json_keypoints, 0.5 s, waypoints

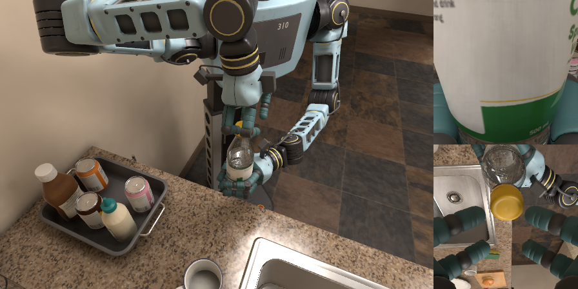R 397 -196 1265, 13 18 -97, -70 72 4, 31, tips 19 -24 111, 19 23 111, -19 23 110, -19 -23 110. L 393 -248 1088, 17 -99 1, -98 -17 -5, 6, tips 19 10 131, 19 -13 129, -19 -11 129, -19 10 128. Camera 696 -393 1608, -62 25 -74, 38 93 0
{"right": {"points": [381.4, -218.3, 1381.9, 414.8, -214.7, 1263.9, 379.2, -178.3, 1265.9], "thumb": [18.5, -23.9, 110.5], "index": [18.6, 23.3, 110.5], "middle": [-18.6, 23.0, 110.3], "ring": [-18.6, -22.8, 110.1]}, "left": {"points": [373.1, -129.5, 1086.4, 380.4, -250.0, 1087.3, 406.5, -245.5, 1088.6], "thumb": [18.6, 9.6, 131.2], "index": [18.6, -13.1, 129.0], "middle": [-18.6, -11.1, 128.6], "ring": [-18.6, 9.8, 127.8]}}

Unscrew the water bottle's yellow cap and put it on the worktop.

{"right": {"points": [362.1, -248.9, 1364.7, 419.6, -209.1, 1263.1, 373.7, -175.0, 1266.7], "thumb": [18.5, -26.9, 111.4], "index": [18.6, 26.4, 111.4], "middle": [-18.6, 26.7, 111.2], "ring": [-18.6, -26.7, 111.1]}, "left": {"points": [373.0, -129.9, 1087.1, 383.7, -249.8, 1087.3, 403.4, -246.4, 1088.2], "thumb": [18.6, 3.5, 129.3], "index": [18.6, -8.1, 127.8], "middle": [-18.6, -6.0, 126.7], "ring": [-18.6, 6.7, 126.9]}}
